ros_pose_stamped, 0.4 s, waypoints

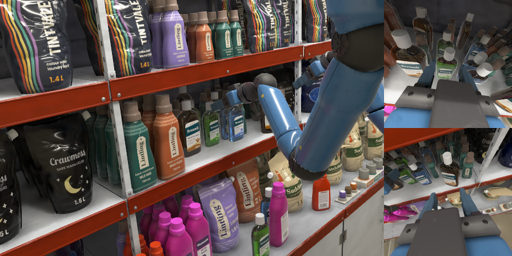R 621 -108 572, 79 17 -59, 21 -98 0, 57. L 734 176 519, 87 27 -40, 29 -96 0, 58. Base. Camera -385 762 810, 89 -37 -28, -40 -91 -8
right_pose: {position: {x: 0.6206, y: -0.1081, z: 0.5717}, orientation: {x: -0.888, y: -0.093, z: -0.448, w: 0.048}}
right_gripper: {position: 0.0566}
left_pose: {position: {x: 0.7336, y: 0.1759, z: 0.5187}, orientation: {x: -0.828, y: -0.123, z: -0.541, w: 0.083}}
left_gripper: {position: 0.0580}
base: {forward: 0.0000, left: 0.0000, turn_left: 0.000}

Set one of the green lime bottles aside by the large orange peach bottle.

left_pose: {position: {x: 0.7768, y: 0.1895, z: 0.5156}, orientation: {x: -0.829, y: -0.125, z: -0.539, w: 0.080}}
